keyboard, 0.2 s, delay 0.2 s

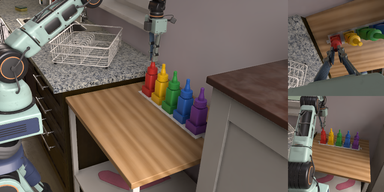R 68 503 1378, 0 100 0, 51 0 -86, 14. Base. Camera 700, 2 46 89, 100 -5 0

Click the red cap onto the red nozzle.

> r1 x14
